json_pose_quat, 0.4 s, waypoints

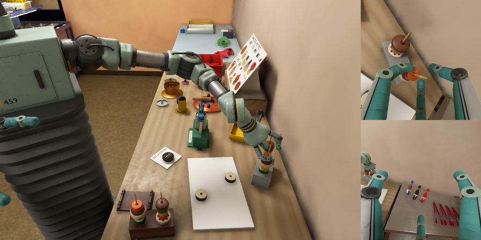R 500 -5 506, 63 77 -7, 76 -63 -14, 142, tips 0 -82 147, 71 41 147, -71 41 147. L 479 723 171, 31 57 -76, 44 62 65, 38, tips 0 27 146, 24 -14 147, -23 -13 147. Base. Camera 886 129 764, -73 38 -57, 47 88 -2
{"right": {"position": [0.500, -0.005, 0.506], "rotation": [0.334, -0.681, -0.269, -0.593], "gripper": 0.142, "thumb": [0.000, -0.082, 0.147], "index": [0.071, 0.041, 0.147], "middle": [-0.071, 0.041, 0.147]}, "left": {"position": [0.479, 0.723, 0.171], "rotation": [0.071, 0.272, 0.898, 0.339], "gripper": 0.038, "thumb": [0.000, 0.027, 0.146], "index": [0.024, -0.014, 0.147], "middle": [-0.023, -0.013, 0.147]}, "base": [0.000, 0.000, 0.000]}

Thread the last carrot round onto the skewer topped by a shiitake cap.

{"right": {"rotation": [0.334, -0.682, -0.269, -0.593]}, "left": {"position": [0.477, 0.721, 0.171], "rotation": [0.077, 0.270, 0.900, 0.334], "gripper": 0.013, "thumb": [0.000, 0.016, 0.147], "index": [0.012, -0.007, 0.147], "middle": [-0.012, -0.007, 0.147]}}
